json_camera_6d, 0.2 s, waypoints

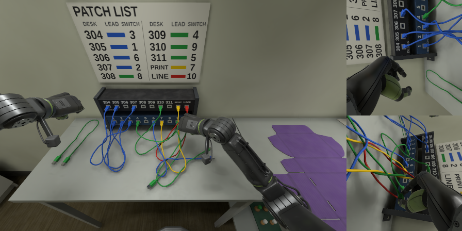R 65 61 601, 11 15 98, -95 -26 15, 1, tips 15 34 124, 16 57 126, 6 44 65, -10 41 58, -21 41 52. L -406 -6 517, -55 24 80, -62 52 -58, 16, tips 15 -25 124, 15 -68 125, 6 -44 74, -10 -40 66, -22 -39 59. Base. Head 0 42. Camera 1351, 0 -75 -67
{"right": {"position": [0.065, 0.061, 0.601], "rotation": [-0.279, 0.953, -0.115, -0.954, -0.261, 0.146], "gripper": 0.001, "thumb": [0.015, 0.034, 0.124], "index": [0.016, 0.057, 0.126], "middle": [0.006, 0.044, 0.065], "ring": [-0.010, 0.041, 0.058], "little": [-0.021, 0.041, 0.052]}, "left": {"position": [-0.406, -0.006, 0.517], "rotation": [0.555, 0.820, 0.137, -0.625, 0.521, -0.582], "gripper": 0.016, "thumb": [0.015, -0.025, 0.124], "index": [0.015, -0.068, 0.125], "middle": [0.006, -0.044, 0.074], "ring": [-0.010, -0.040, 0.066], "little": [-0.022, -0.039, 0.059]}, "base": [0.000, 0.000, 0.000], "head": [0.000, 0.726]}

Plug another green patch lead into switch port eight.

{"right": {"position": [0.057, 0.054, 0.598], "rotation": [-0.158, 0.984, -0.079, -0.986, -0.153, 0.066], "gripper": 0.000, "thumb": [0.017, 0.054, 0.117], "index": [0.019, 0.038, 0.118], "middle": [0.006, 0.044, 0.064], "ring": [-0.010, 0.041, 0.057], "little": [-0.021, 0.041, 0.052]}, "left": {"position": [-0.405, -0.006, 0.517], "rotation": [0.555, 0.820, 0.138, -0.625, 0.520, -0.582], "gripper": 0.016, "thumb": [0.015, -0.025, 0.124], "index": [0.015, -0.068, 0.125], "middle": [0.006, -0.044, 0.073], "ring": [-0.010, -0.040, 0.066], "little": [-0.021, -0.039, 0.059]}, "base": [0.000, 0.000, 0.000], "head": [0.000, 0.726]}
